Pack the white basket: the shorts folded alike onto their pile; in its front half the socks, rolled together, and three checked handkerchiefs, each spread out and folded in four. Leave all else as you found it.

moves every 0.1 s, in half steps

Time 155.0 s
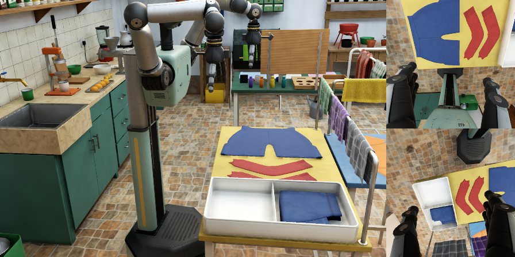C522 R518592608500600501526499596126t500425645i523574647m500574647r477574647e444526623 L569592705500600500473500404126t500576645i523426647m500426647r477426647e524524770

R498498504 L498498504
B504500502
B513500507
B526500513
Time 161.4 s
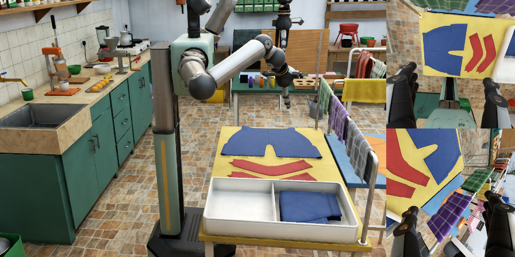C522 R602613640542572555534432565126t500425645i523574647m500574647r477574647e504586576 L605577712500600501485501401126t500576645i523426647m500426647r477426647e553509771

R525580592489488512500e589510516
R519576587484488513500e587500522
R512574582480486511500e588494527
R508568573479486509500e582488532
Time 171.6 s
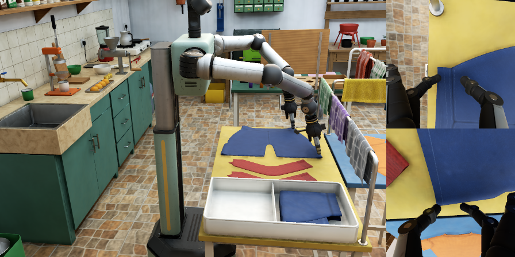C522 R651703683526597496514501599037t500472645i523603629m500526646r477603629e579596648 L639702766517599498485500401038t500529645i523399631m500473647r477399631e590587815

R500514500 L501522494
R497508500 L499512496
R497502500500502500500
hold
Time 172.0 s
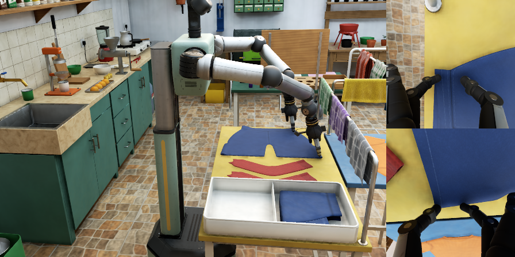C522 R651706683526596496515500599037t500472645i523603629m500526646r477603629e579598649 L640706765517599498485500401038t500529645i523399631m500473647r477399631e590589814

hold
hold
hold
R497496497
hold
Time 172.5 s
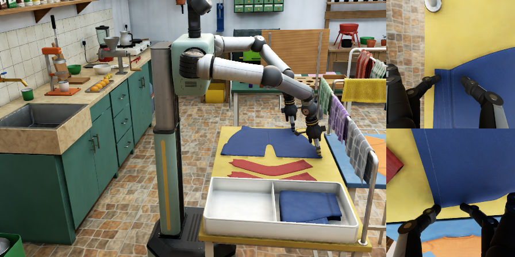C522 R651706683526597496515500599037t500472645i523603629m500526646r477603629e579598649 L640706765517599498485500401038t500529645i523399631m500473647r477399631e590589814

hold
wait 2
L499502498
L499504498
L497504500
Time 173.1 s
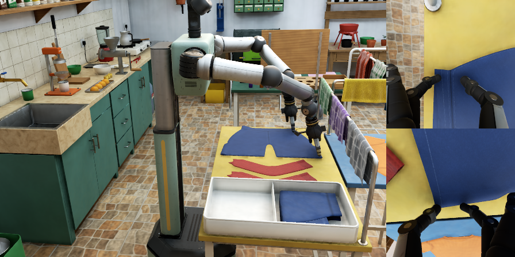C522 R651706683526597496515500599037t500472645i523603629m500526646r477603629e579598649 L640706765517599498486500401038t500529645i523399631m500473647r477399631e590590813

L497502500
L497502500
L497502497
L497502497
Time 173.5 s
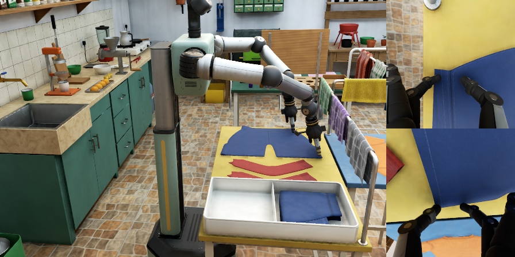C522 R651706683526597496515500599037t500472645i523603629m500526646r477603629e579598649 L640707765517599498485500401038t500529645i523399631m500473647r477399631e591590813

L497502500
L497504500
L497506500
L497498500
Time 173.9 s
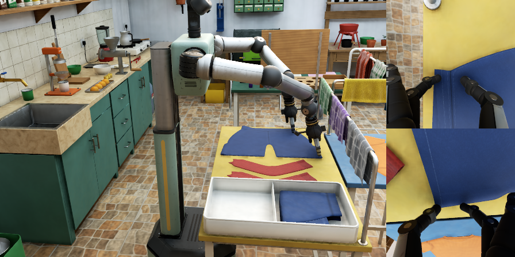C522 R651706683526596496515500599037t500472645i523603629m500526646r477603629e579598649 L640708765517598498485500401037t500529645i523399631m500474646r477399631e591591813

hold
L499498498
hold
hold
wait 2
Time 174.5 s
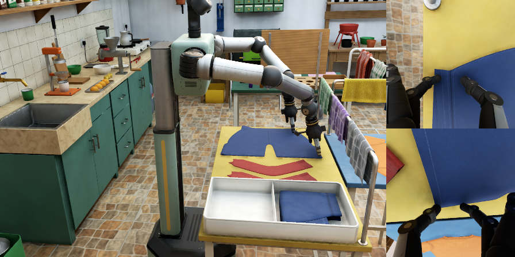C522 R651706683526597496515500599037t500472645i523603629m500526646r477603629e579598649 L640707765517598498485500401037t500529645i523399631m500474647r477399631e591590813

R499500498 Lm500500499
R499504498
R496504498
R496504498
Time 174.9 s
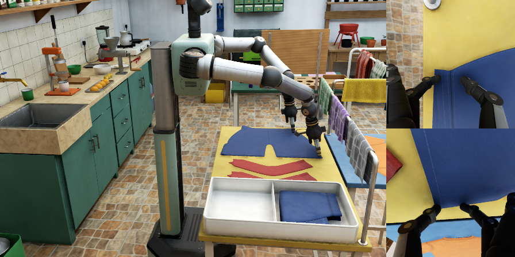C522 R651707683526597496515500599037t500472645i523603629m500526646r477603629e579599650 L640708765517599498485500401037t500529645i523399631m500474646r477399631e591590813

R496504498
R497504500 Lm500500501
R499504498
R497504500 Lm500500501
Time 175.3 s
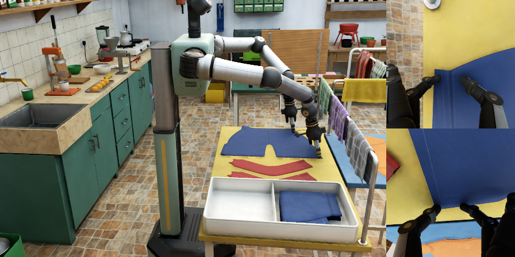C522 R652708683526597496515500599037t500472645i523603629m500526646r477603629e579600650 L640708765517599498485500401038t500529645i523399631m500474647r477399631e591590813

R496504498
R496504498
R496504498
R497498500
